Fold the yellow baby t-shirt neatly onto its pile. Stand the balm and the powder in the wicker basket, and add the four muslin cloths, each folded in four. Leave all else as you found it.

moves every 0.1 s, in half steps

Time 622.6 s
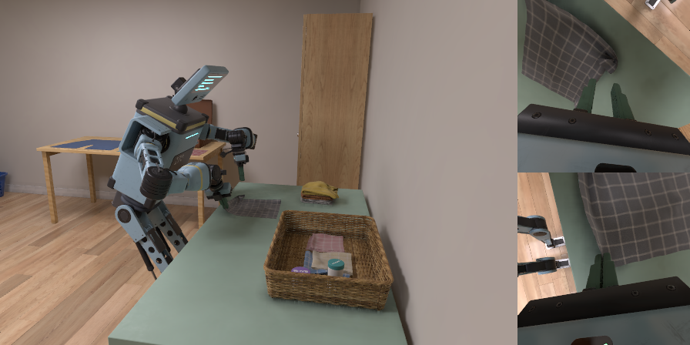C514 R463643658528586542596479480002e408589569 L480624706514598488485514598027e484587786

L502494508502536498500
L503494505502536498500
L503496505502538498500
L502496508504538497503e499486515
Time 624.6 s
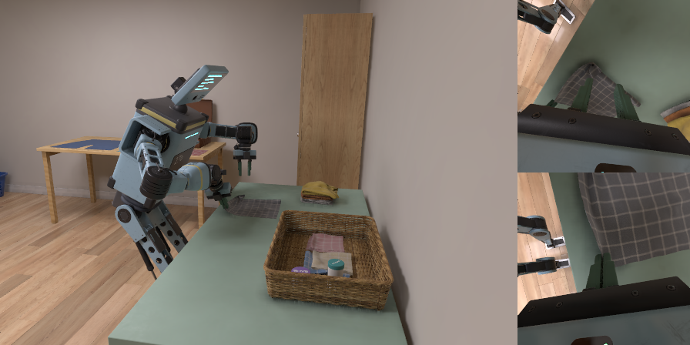C514 R463643658528586542596479480002e408588569 L482620716501599483596504529037e481579800

L502500512502538498500
L502500512501538496500
L504500511501538496503
L505500513504538497500
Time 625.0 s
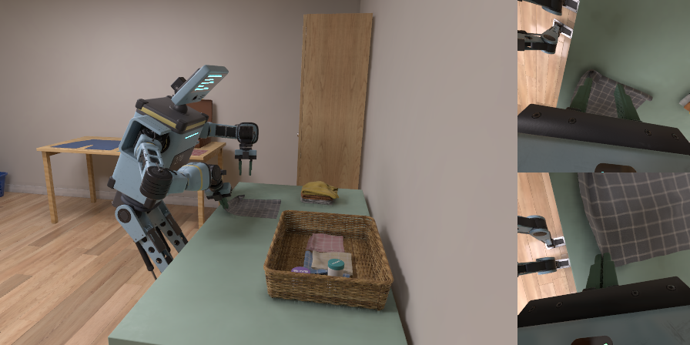C514 R463643658528586542596479480002e408588569 L483620718498599484600502501040e480579802

L505500513504538497500
R500500500 L502500512501536496500
L502500508500522498500
hold
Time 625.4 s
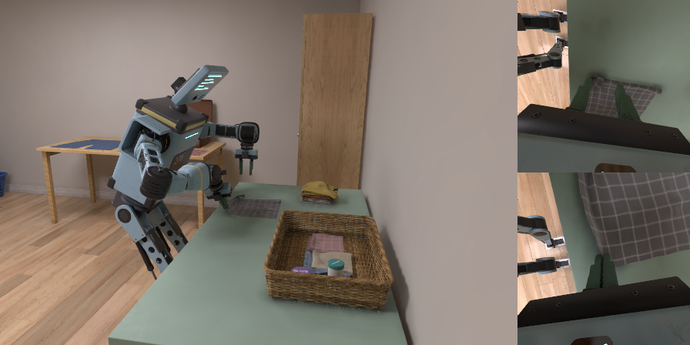C514 R463643658528586542596479480002e408588569 L484620720497599486598500480040e479579803

hold
hold
L517516474506498499516
L535532448510498498533
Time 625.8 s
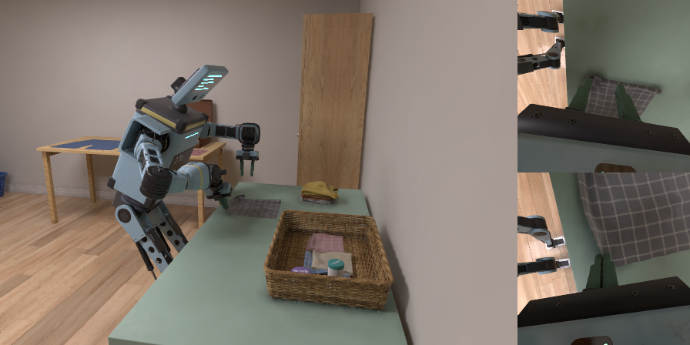C514 R463643658528586542596479480002e408588569 L486623717497599488598500481048e480579801

L541540439510498498500
L538540446509498496534
L533538453509498496500
L528536458507496496521e511504445
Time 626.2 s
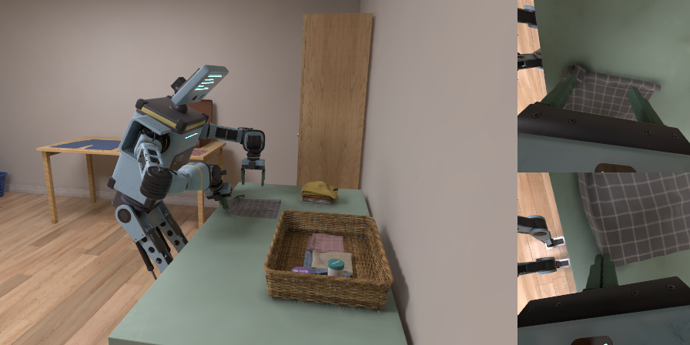C514 R463643658528586542596479480002e408589569 L494631706499600496598500482096e485582785

L526536464508496498500
L522536469507498496504
L517538474505500497500
L514536479502500500503
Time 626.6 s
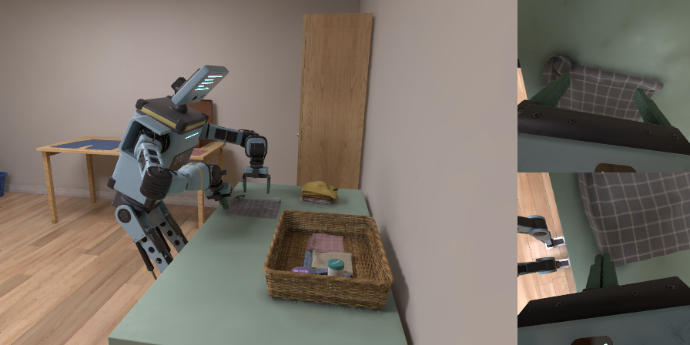C514 R463643658528586542596479480002e408589569 L498639699500600501599500484110e486584775

L511534484
L506532489
L503528493
L502524500
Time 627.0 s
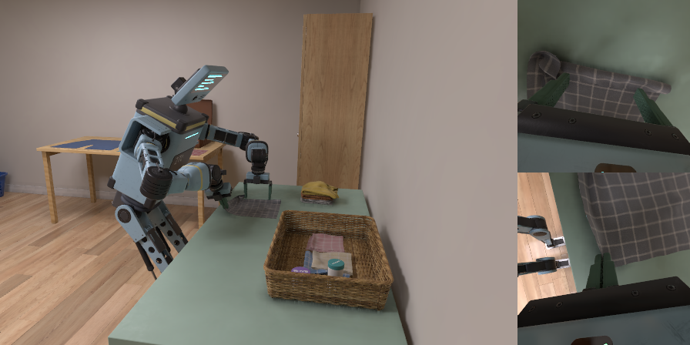C514 R463643658528586542596479480002e408589569 L500645697500600501599500484110e485588772

L501518504
L501512506
L502506508
L502504510
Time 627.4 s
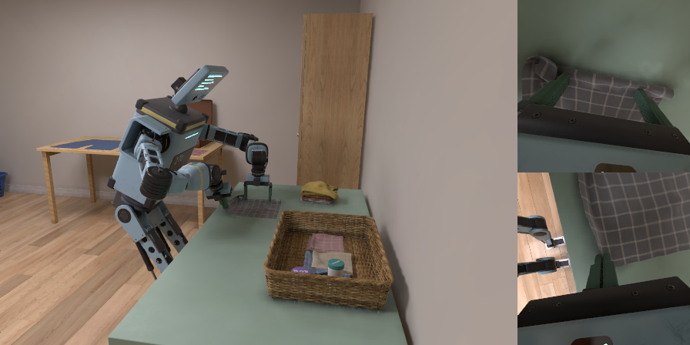C514 R463643658528586542596479480002e408589569 L500648699500600501599500484110e485589773

L503502516
L504500520
L503498524
L503500526
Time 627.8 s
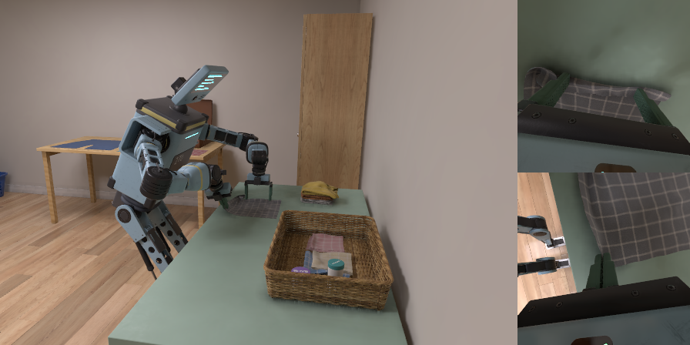C514 R463643658528586542596479480002e408589569 L500648703500600500599500484110e485589777

L503500526
L505500527
L505500527
L505502525
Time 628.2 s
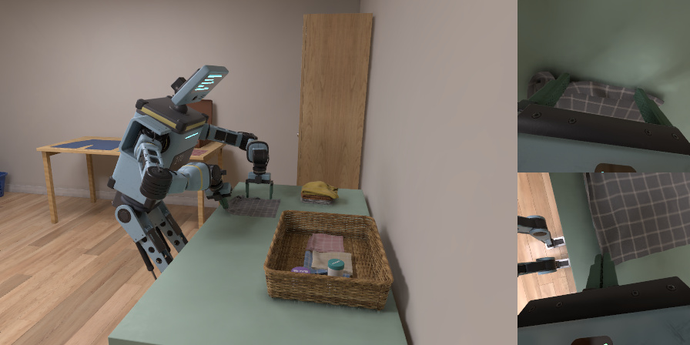C514 R463643658528586542596479480002e408589569 L501648709500600500599500484110e484589783

L503500524e498492523
L503500526
L505498525
L505498524
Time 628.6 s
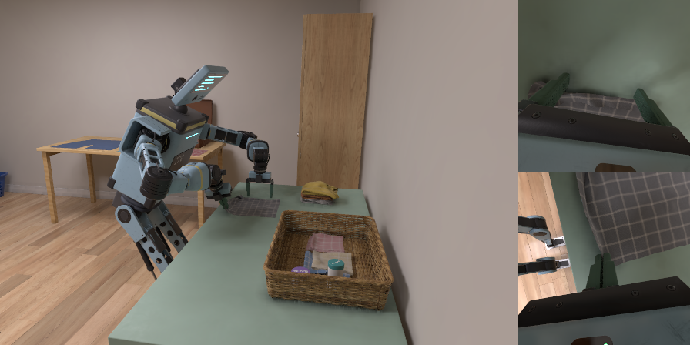C514 R463643658528586542596479480002e408589569 L502648714500600500599500484110e483588788

L502498522
L502498522500500500487
L498490519
L493480518500500500473
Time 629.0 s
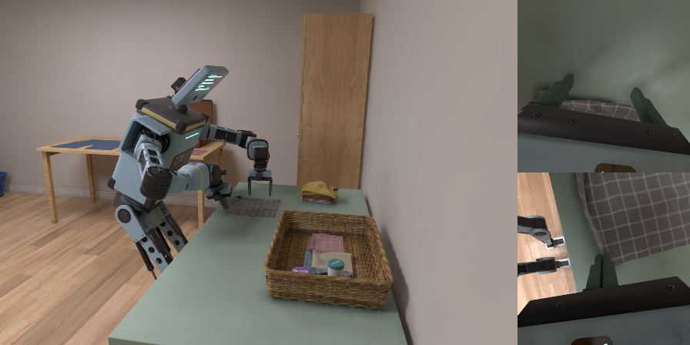C514 R463643658528586542596479480002e408589569 L502646719500600500599500484091e482587792

L487466517
L483456516500500500486
L478444514
L476442513
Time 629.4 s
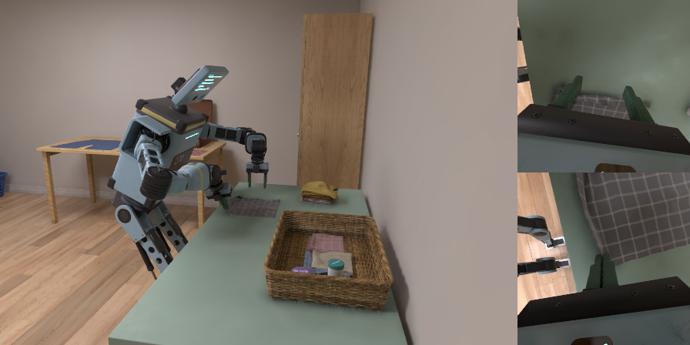C514 R463643658528586542596479480002e408589569 L498636722500600500599500484070e482583796

L484462509
hold
hold
hold
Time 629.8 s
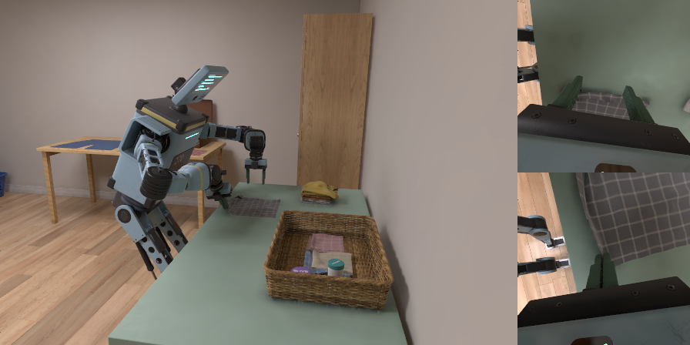C514 R463643658528586542596479480002e408589569 L497633723500600500599500484070e481581798

L491502467500494500505e511496471
L481504436500488500510
L481508424502488500500
L482510432500488500505
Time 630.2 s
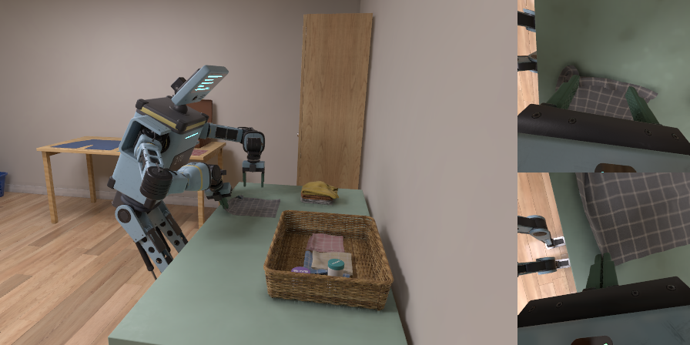C514 R463643658528586542596479480002e408589569 L494634710500600501600500491085e484582788

L487512444500486500500
L489514453500488500500
L492520461500494500500
L497526466
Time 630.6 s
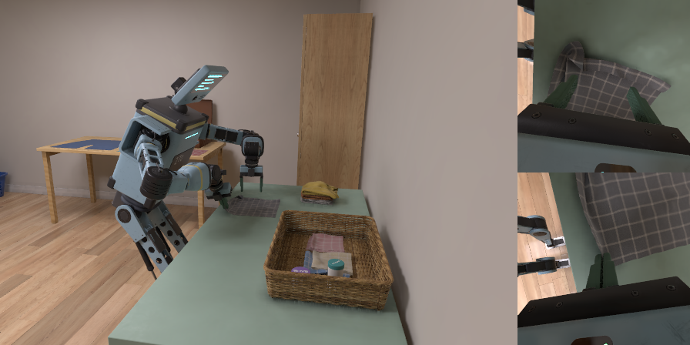C514 R463643658528586542596479480002e408589569 L492638701500600501600500498085e486584777

L499532474
L500536480
L500534490
L500532498
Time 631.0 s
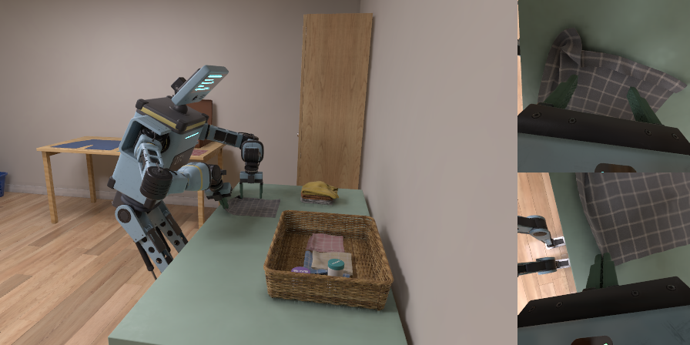C514 R463643658528586542596479480002e408589569 L491645697500600501600500498085e485588773

L501526504
L501518504
L501508506
L500502508
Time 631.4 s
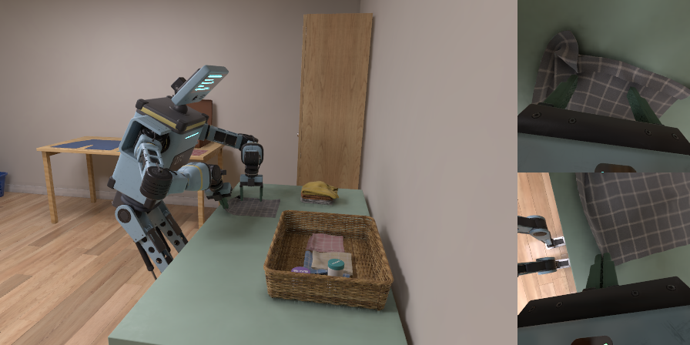C514 R463643658528586542596479480002e408589569 L492648698500600501600500498085e485590774

L500498512
L501496514e501492516
L501496516e502490518
L499496516
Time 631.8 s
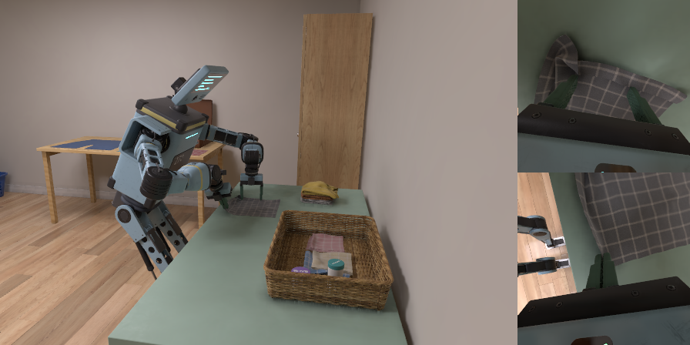C514 R463643658528586542596479480002e408589569 L492648701500600501600500498085e485589777

L499496516
L501494514
L501496514
L501496514
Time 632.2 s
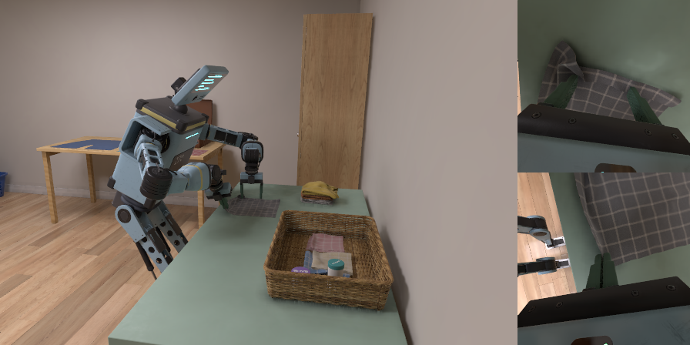C514 R463643658528586542596479480002e408589569 L492647704500600501600500498085e484589780

L501496514
L501498514
L501500514
L501502514
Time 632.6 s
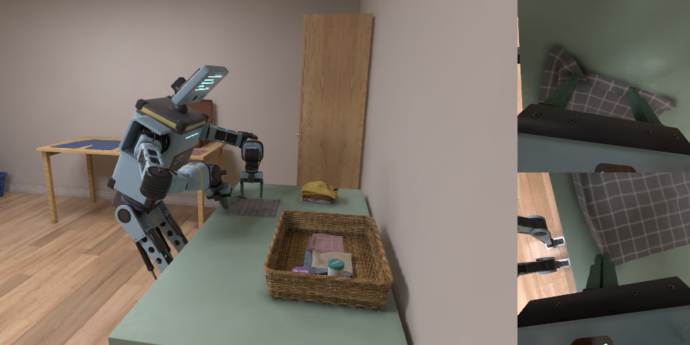C514 R463643658528586542596479480002e408589569 L492646707500600501600500498085e484588783

L501502514
L499504516
L499504516
L501504516
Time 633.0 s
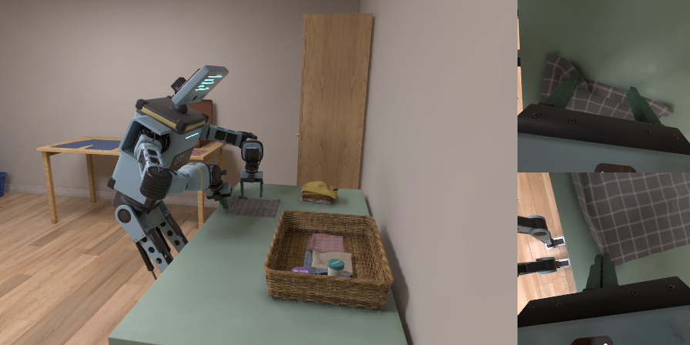C514 R463643658528586542596479480002e408589569 L492647711500600501600500498085e483589786

L501504516
L501504516
L501504516
L500504518
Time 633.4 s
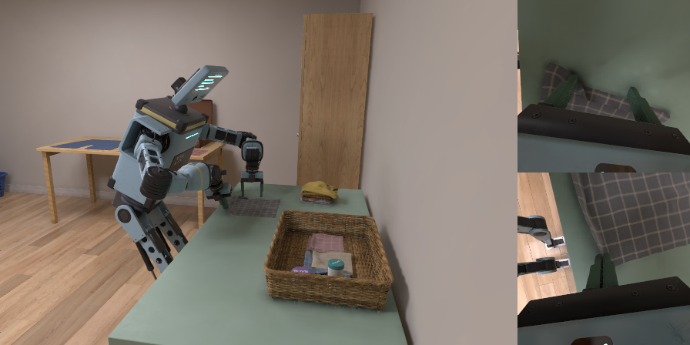C514 R463643658528586542596479480002e408589569 L492648714500600501600500498085e482589789

L499504516
L499502516500500500489
L497494517500502500500
L495484515500506500482
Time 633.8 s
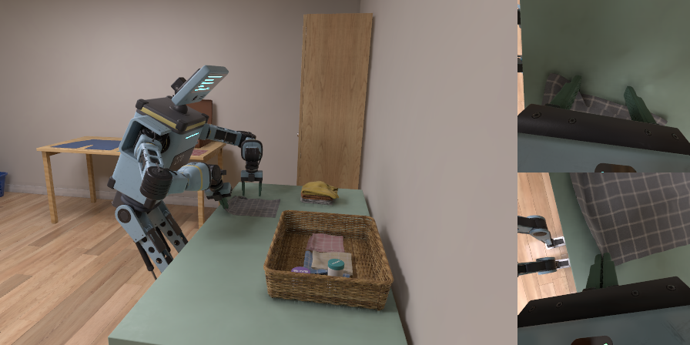C514 R463643658528586542596479480002e408589569 L491647718500600501600500497067e481589793

L491468514500510500500
L487456515500510500489
L485444515500510500500
L484444513500508502500e503466514
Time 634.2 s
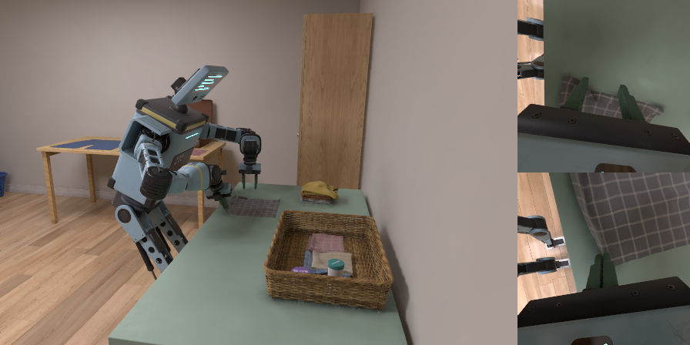C514 R463643658528586542596479480002e408589569 L489637721500600500599500489050e481584797

L489464508
L495488503500502500500
hold
hold
hold
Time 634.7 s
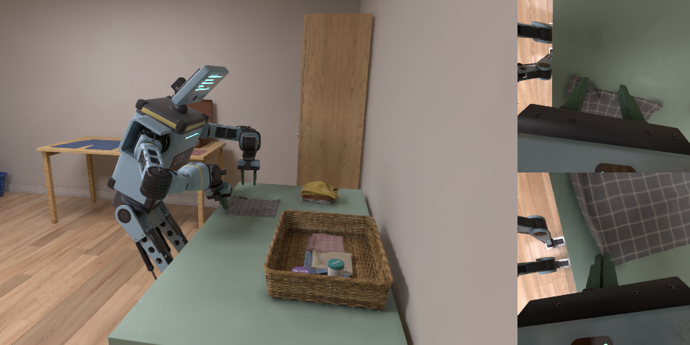C514 R463643658528586542596479480002e408589569 L487634722500600500599500488050e481581798

hold
L490500480500488502490
L480502459500476502480
L476504452500472500500
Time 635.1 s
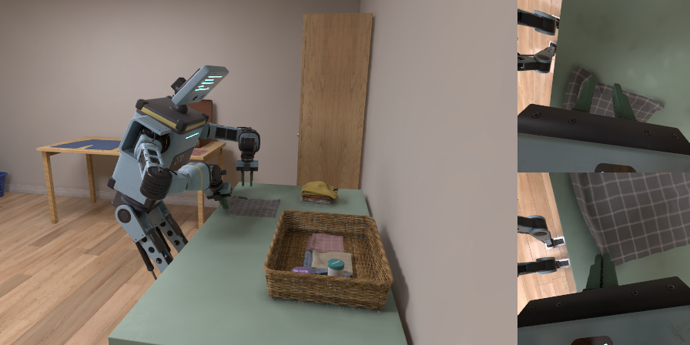C514 R463643658528586542596479480002e408589569 L485634716500600500600500499030e483582794

L477506458500474500490
L478506464500474500500
L481508465500472500490
L484510469500472500500
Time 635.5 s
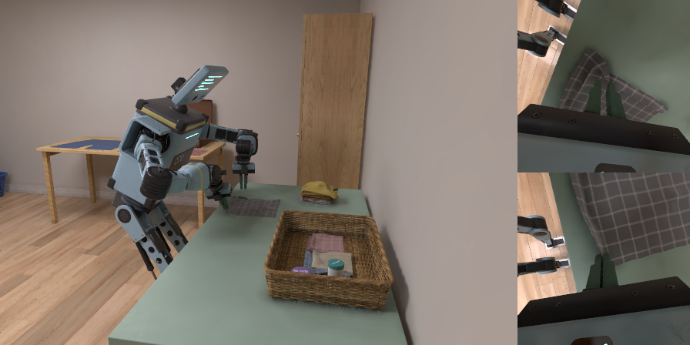C514 R463643658528586542596479480002e408589569 L481636708500600500598500519010e484585785

L486514472500472500500
L489518476498474500500
L492524479498476500496
L493530483500478500500
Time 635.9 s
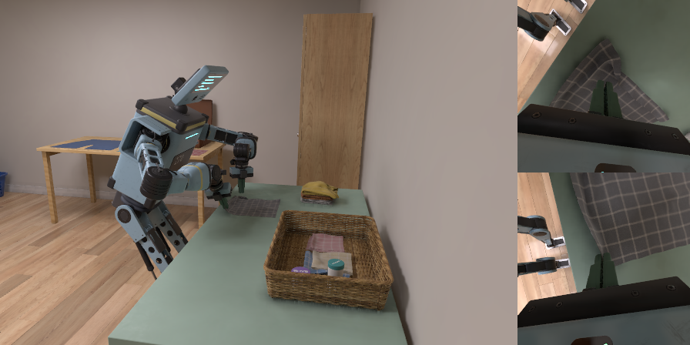C514 R463643658528586542596479480002e408589569 L478641703500600500593500538003e484588780

L493534487500478502500
L496530493
L502526500500496500500e498506500
L504522501
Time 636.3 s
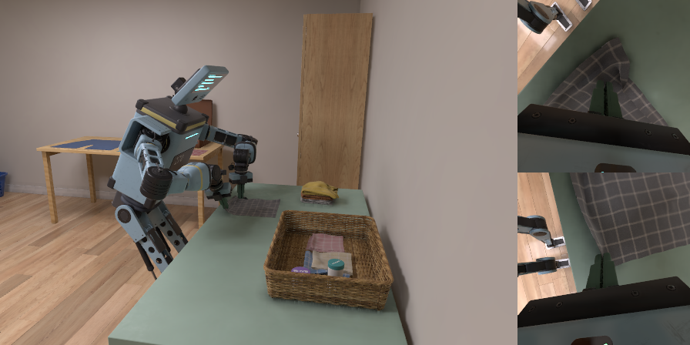C514 R463643658528586542596479480002e408589569 L478647702499600500589500545003e484592778

L505516503
L505508505
L508502509
L510500510
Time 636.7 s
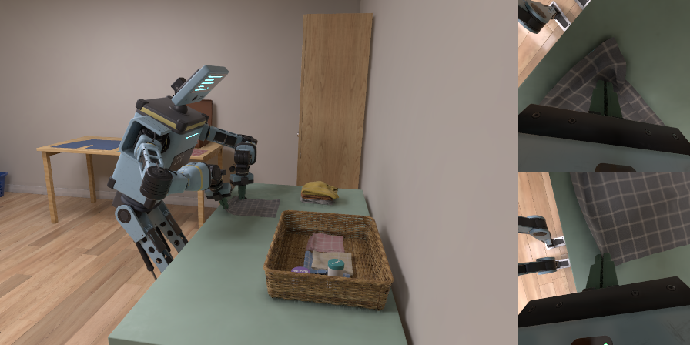C514 R463643658528586542596479480002e408589569 L480648703499600500589500545003e483592779

L513500514
L515500515
L517500515
L516500511
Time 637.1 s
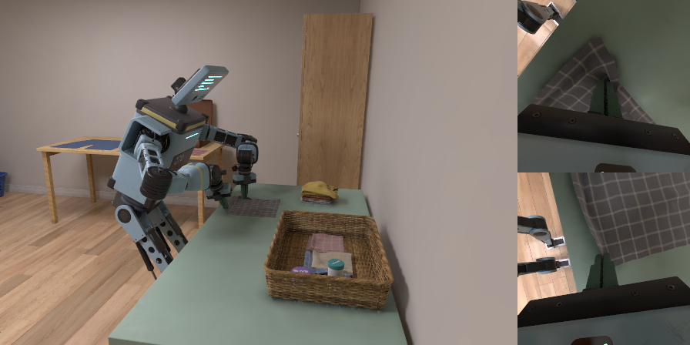C514 R463643658528586542596479480002e408589569 L483648707499600500589501545003e483592783

L518500507
L519500504
L519500502
L519500502
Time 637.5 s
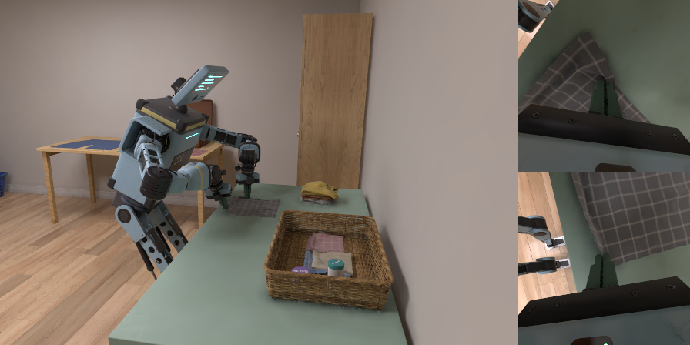C514 R463643658528586542596479480002e408589569 L487648707499600500589501545003e483591784

L521500502
L520500500
L522500500
L524500499
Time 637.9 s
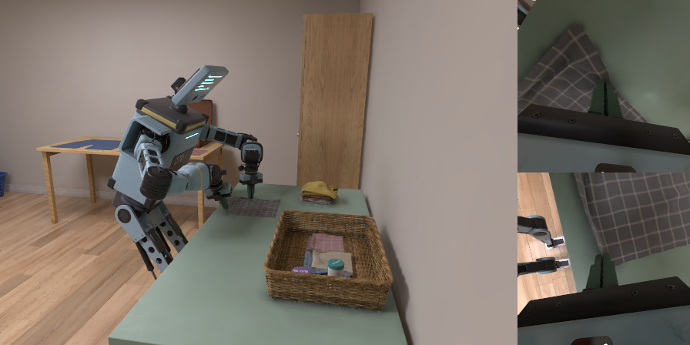C514 R463643658528586542596479480002e408589569 L491648708499600500589501545003e483591784

L526500499
L526500497
L526500497
L527500495
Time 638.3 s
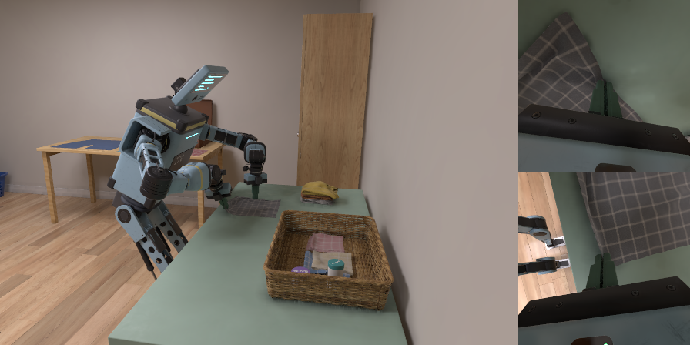C514 R463643658528586542596479480002e408589569 L497648707499600500589501545003e484590782

L527500495
L518500496
hold
hold
hold
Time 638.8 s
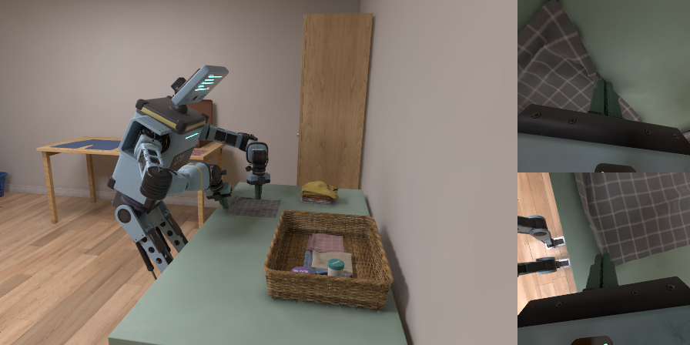C514 R463643658528586542596479480002e408589569 L500648707499600500589501545003e484590781

L495482497500500498500
L490466492499498496500
L484472489e505482493
L475488487
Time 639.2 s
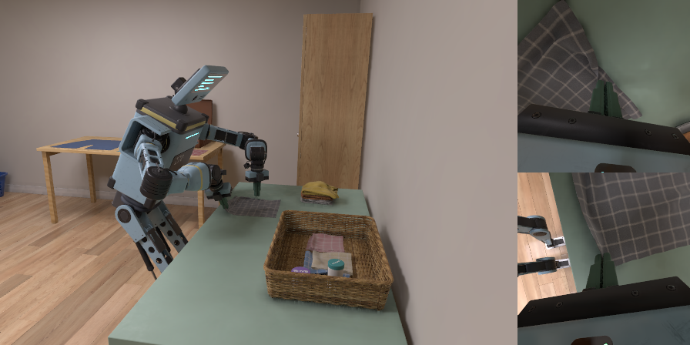C514 R463643658528586542596479480002e408589569 L498644705501600500589499546003e484588781

L471496485
L468498484
L471498485
L473500489
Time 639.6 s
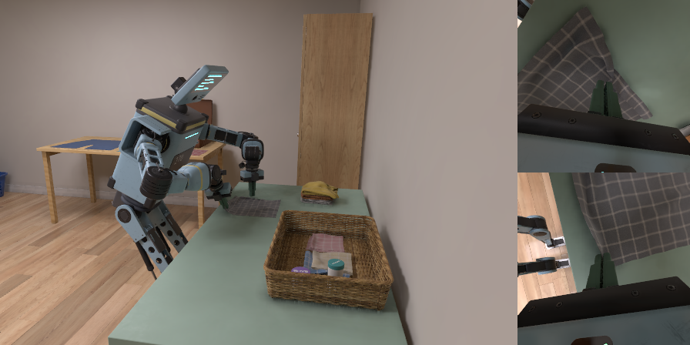C514 R463643658528586542596479480002e408589569 L492643702501600500589499546003e485588778

L481506496
L487512498
L492522500
L494528499
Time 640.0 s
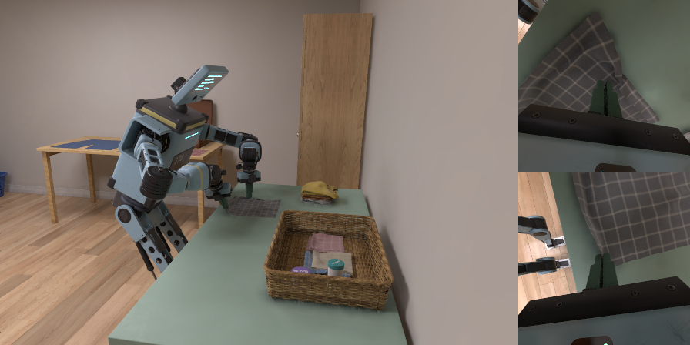C514 R463643658528586542596479480002e408588569 L489645701501600500589499546003e484590778

L496520499
hold
L500500500
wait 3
L500502500
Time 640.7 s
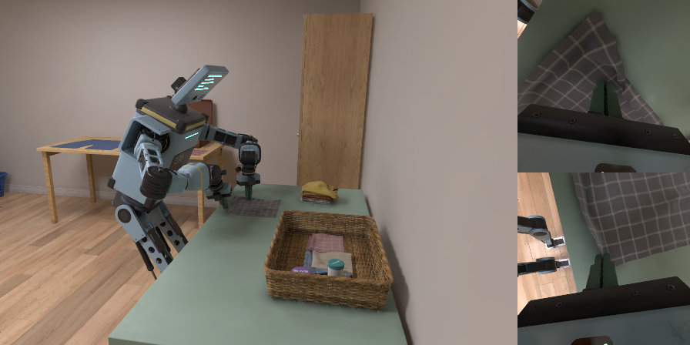C514 R463643658528586542596479480002e408588569 L488648701501600500589499546003e484591778

hold
L500504500
hold
L500502500
